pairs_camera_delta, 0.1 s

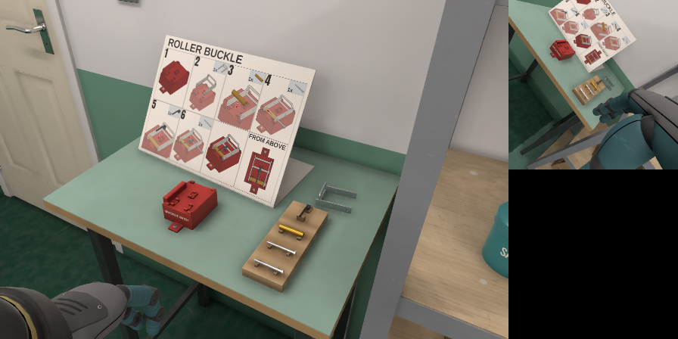R -109 152 294, 1 82 58, 33 -55 77, 81, tips 13 -10 103, 18 89 104, 3 90 105. Base. Camera 573, 0 -82 -58

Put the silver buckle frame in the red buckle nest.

position x=+2 y=-1 z=+2 rotation rx=-0.1 ry=-0.1 rz=+0.1 | base forward=+30 left=-16 turn_left=+0.1
